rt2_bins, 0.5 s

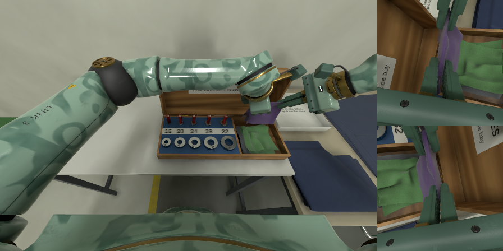R 464 -325 167, 36 45 -82, 92 0 40, 4. L 461 -252 167, 34 -55 -76, -91 1 -41, 9. Base. Head 0 54. Camera 148 -1 479, 58 0 -81, 0 -100 0

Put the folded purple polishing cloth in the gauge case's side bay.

0 141 128 108 128 115 127 242 142 128 108 129 117 128 237 128 128 128 128 128
